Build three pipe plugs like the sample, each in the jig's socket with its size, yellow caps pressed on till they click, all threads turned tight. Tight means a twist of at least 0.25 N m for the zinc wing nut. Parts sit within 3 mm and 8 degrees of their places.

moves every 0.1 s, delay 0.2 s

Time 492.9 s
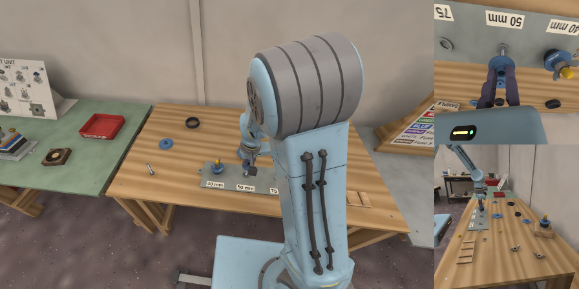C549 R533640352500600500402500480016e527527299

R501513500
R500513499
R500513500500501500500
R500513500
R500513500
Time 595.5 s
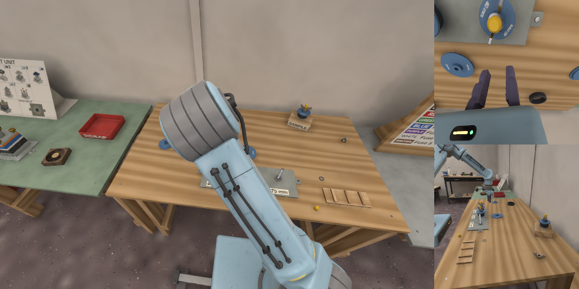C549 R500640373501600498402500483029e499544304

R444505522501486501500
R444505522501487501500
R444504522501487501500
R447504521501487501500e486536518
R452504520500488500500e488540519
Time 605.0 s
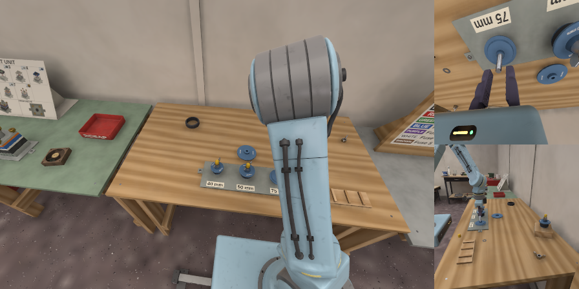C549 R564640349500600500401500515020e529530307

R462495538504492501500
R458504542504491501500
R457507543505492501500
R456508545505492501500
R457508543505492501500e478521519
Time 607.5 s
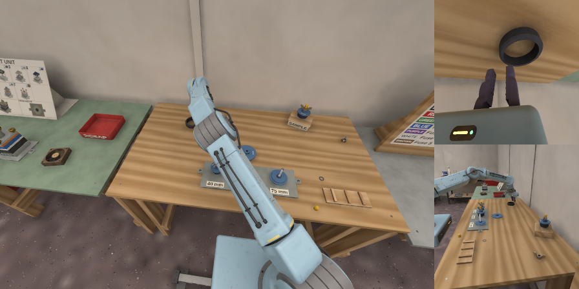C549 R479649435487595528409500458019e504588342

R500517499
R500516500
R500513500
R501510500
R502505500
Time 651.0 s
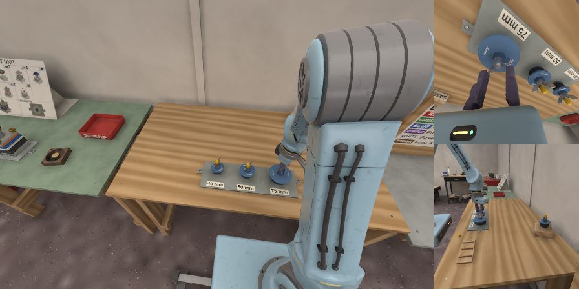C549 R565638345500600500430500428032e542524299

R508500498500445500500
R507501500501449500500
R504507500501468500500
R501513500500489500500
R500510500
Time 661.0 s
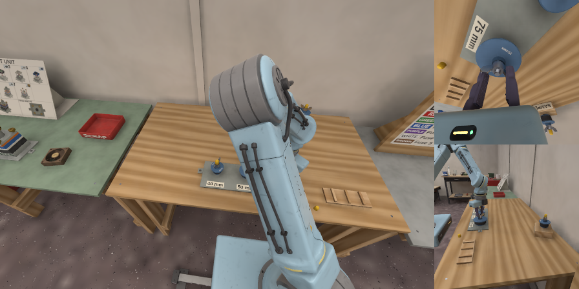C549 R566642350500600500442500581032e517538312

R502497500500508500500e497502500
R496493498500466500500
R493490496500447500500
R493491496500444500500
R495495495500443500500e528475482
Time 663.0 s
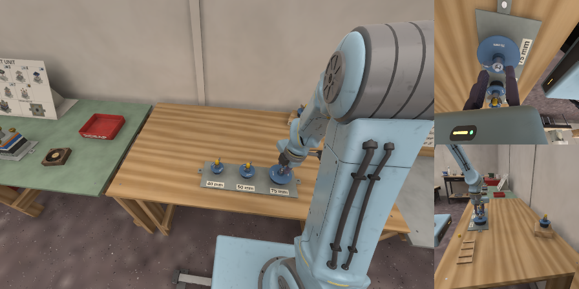C549 R569641344500600500525500403032e550523299

R500500500500500500500
hold
R499500500500504500500
R496500500500524500500
R494500500500544500500
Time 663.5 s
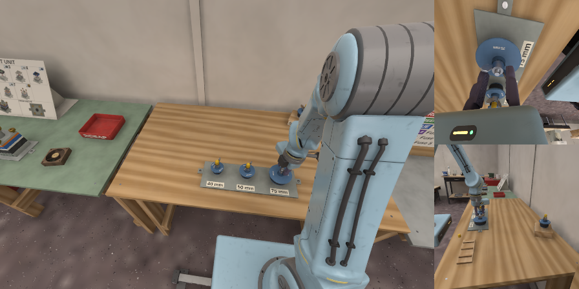C549 R569643344500600500523500403032e550524301

R493501501499554500500
R493501502499555500500e477505504
R493501504500556500500e474506505
R494500505500555499500e474507506
R496500506499556499500e474509508
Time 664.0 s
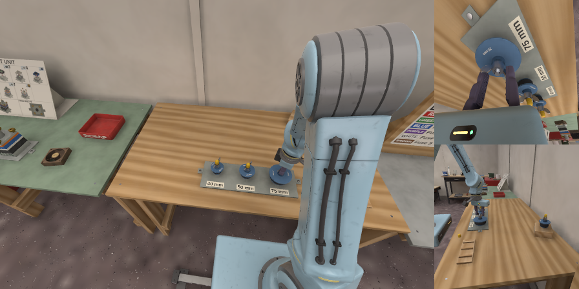C549 R566643344500600500442500418032e542525302

R497501507499555500500e473511509
R499501507500555500500e472514510
R500501508500556500500e471516511
R502501508499555500500e472518513
R504501507499556500500e472520514
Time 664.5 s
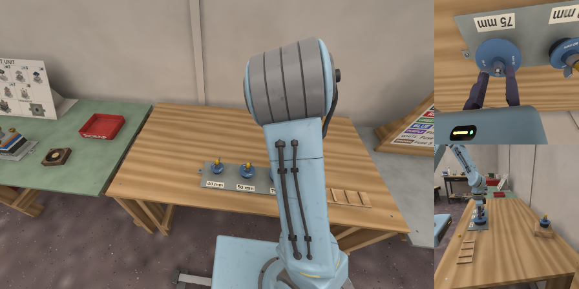C549 R564643348500600500402500520032e525532308

R505501506499556500500e472522514
R506500505500555500500e473524515
R507501504500555500500
R507500502499548500500
R501497500499508500500
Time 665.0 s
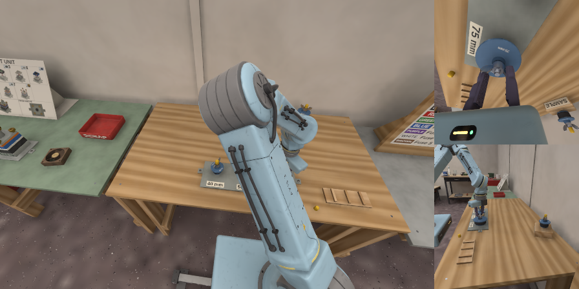C549 R567643351500600500470500595032e510545316

R496493499500467500500
R493491497501447500500e523471479
R494492496501444500500e524473478
R494494494500443500500e527475481
R497497493500444500500e529478484
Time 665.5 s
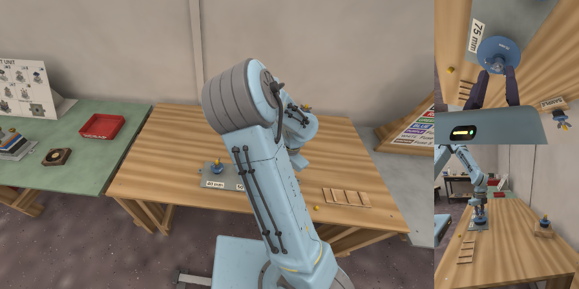C549 R565639350500600500429500571032e517537309

R498500493500446500500e528482486
R499500492501445500500e528485487
R500499492501445501500e527486489
R502499493500444500500
R504500494500444500500
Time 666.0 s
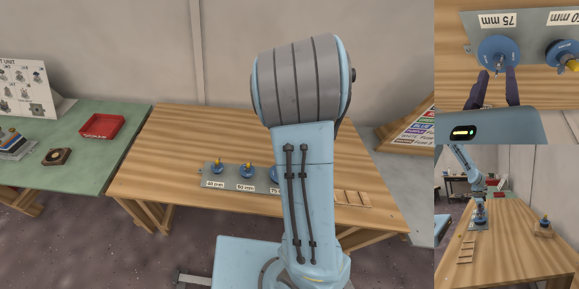C549 R564639347500600500401500483032e529529303

R505500494500445500500
R506500495501445501500
R506500497501445501500e519496495
R508500499500445500500
R507501500500448500500
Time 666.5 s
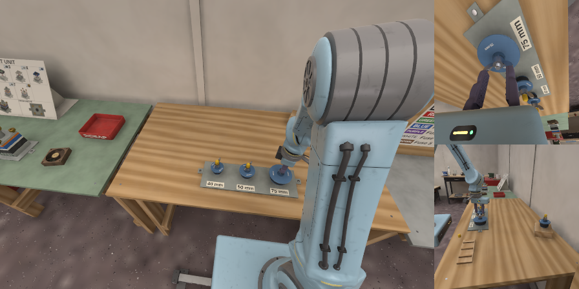C549 R567639344500600500466500406032e543524299

R505507500501468500500
R501512499500489500500
R500510500
hold
R500500500
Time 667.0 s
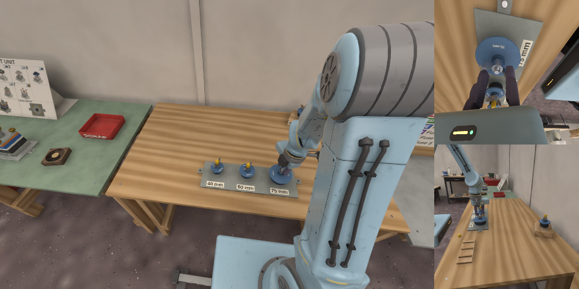C549 R569643343500600499526499403032e550524301

hold
R499500500500504500500
R497500500500524500500
R494500500500545500500e483502502
R492500501500554500500e477503503
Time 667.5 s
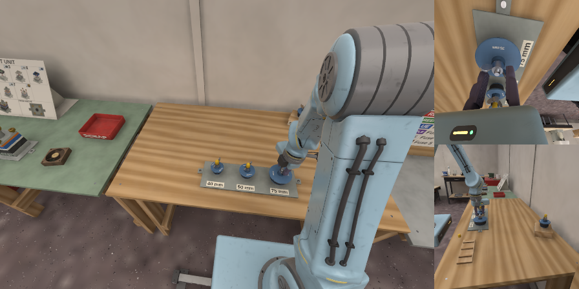C549 R569643344500600500519500402032e550524301

R493501502500556500500e476505504
R494501504499557500500
R495501505499555499500
R495500506499555499500
R497500507500555500500e472511509
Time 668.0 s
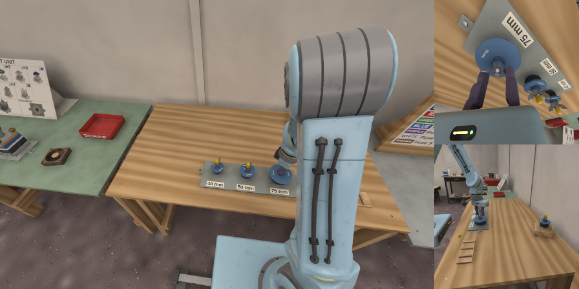C549 R565643345500600500420500440032e536527304

R499501508500556500500e470514511
R500501508499555500500e470517512
R502501507499555500500e471519513
R504501507499555499500e472520514
R505501506499555499500e473523515
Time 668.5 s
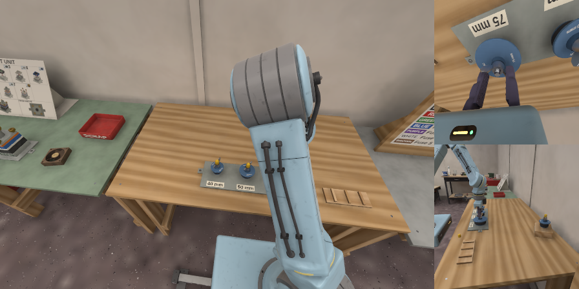C549 R564643349500600500405500531032e524533308

R506501505500555500500e473525515
R507501504500555500500e476527516
R507500502500547500500e481524514
R501497500500508500500
R496493498500467500500
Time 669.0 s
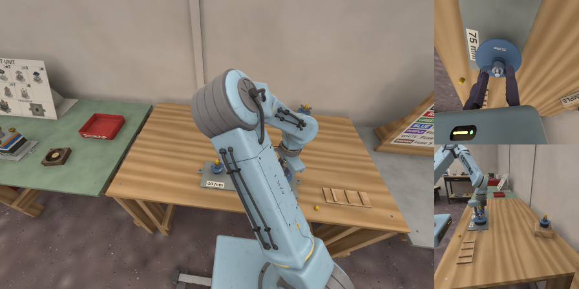C549 R567643351500600500486500599032e507548317

R494491496500447500500
R493492496500444500500
R494494495500443500500e527474481
R496497493501444500500e527479484
R498500492500444500500e529481486
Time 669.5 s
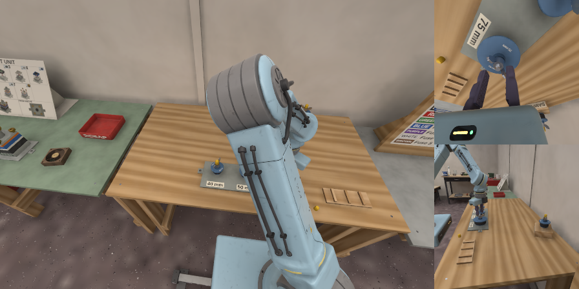C549 R565639350500600500422500562032e516537310

R499500492500444500500e530484488
R501499493500445501500e528486489
R502499493501444501500e527488490
R504500494501445500500
R505500494500446500500
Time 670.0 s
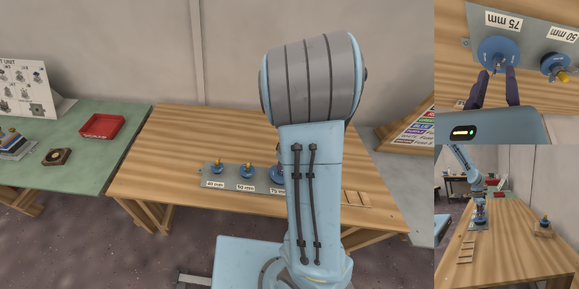C549 R564639346500600500412500452032e534526301

R506500495500445500500
R507499497501444501500
R507499499501444501500e519497497
R507501500501449500500
R504508500500469500500
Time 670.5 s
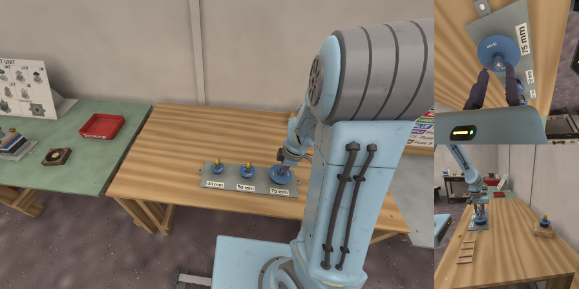C549 R568639344500600500497500400032e547523299

R502513500500490500500
R500510500
hold
hold
hold
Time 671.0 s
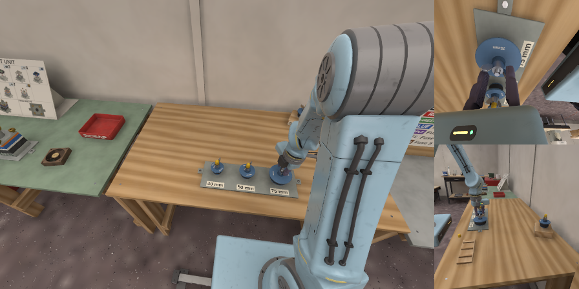C549 R569643344500600500525500403032e549524302

R497500500500523500500
R494500500499547500500
R492501501499555500500e477504504
R493501503500555500500e474506504
R493500504500556499500e474507505
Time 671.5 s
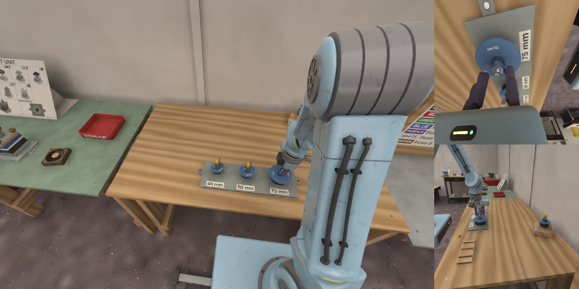C549 R567643344500600500481500402032e546525302

R494500505499555499500e474508506
R496501506499556500500e473510508
R497501507500556500500e472512509
R499501508499556500500e471514511
R500501508499555500500e471517512
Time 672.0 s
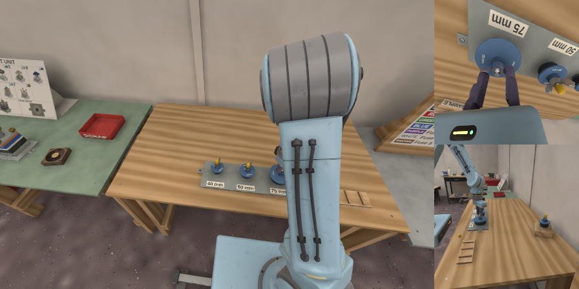C549 R564643346500600500405500469032e532529305

R502501507499555500500e471519513
R503501506500554500500e472521514
R505501506500556499500e472524515
R506501506499556499500e474526516
R507501504499555500500e477528516
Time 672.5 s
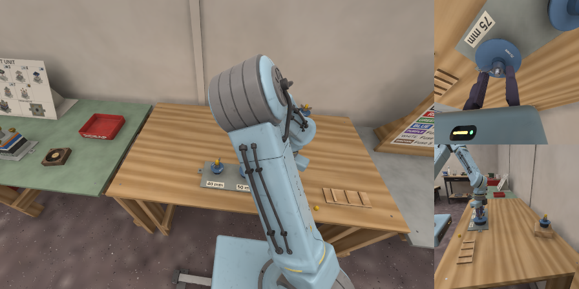C549 R565643350500600500433500574032e513541313

R507500502500547500500e481524513
R502496500500509500500e496503501
R496493499500467501500e515479487
R494491496500448501500e524468479
R493491495501444500500e526469477
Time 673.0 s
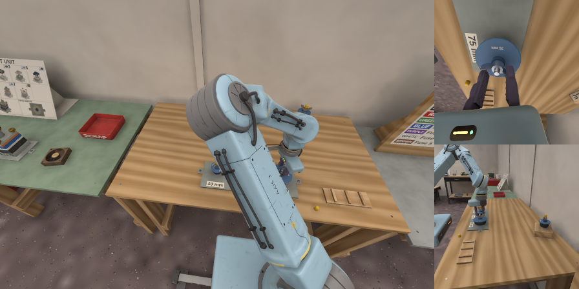C549 R567642351500600500464500593032e509545315

R494494494501443500500e528472480
R496498493500444500500e529477484
R498500493500444500500e530480486
R499500493501445500500e529483487
R500499493501444500500e529485488
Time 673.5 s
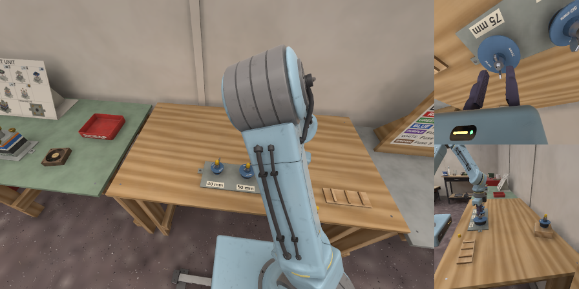C549 R564639348500600500403500525032e521533307

R502499492500444500500e528487490
R504500493500445500500e526490492
R505500495501444501500e525492493
R506500496501444501500
R507500496500444500500
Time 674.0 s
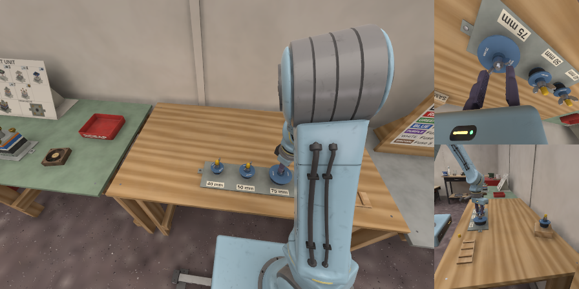C549 R565639345500600500430500428032e536526301

R507499498500445500500
R507501500501449500500
R505507501501468500500
R502513500500489500500
R500510500
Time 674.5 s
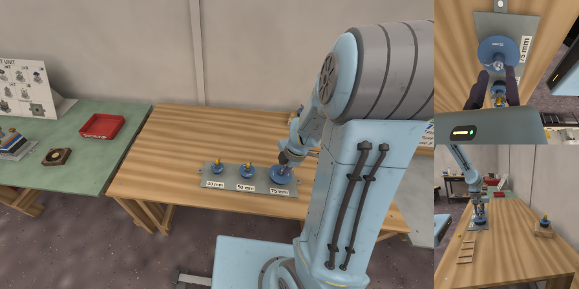C549 R569640344500600500522500402032e548523299

hold
hold
hold
R496500500500523500500e488502502
R493500500500547500500e479503503
